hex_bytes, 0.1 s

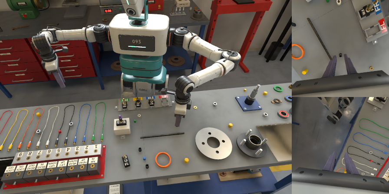R -497 655 737, 0 100 0, 33 0 -94, 34. L 145 753 529, 0 100 0, 21 0 98, 31. Base. Camera 797, -2 73 68, 100 3 0

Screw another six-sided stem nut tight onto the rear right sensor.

800800800800800800BC1800800836800800800C13800800800
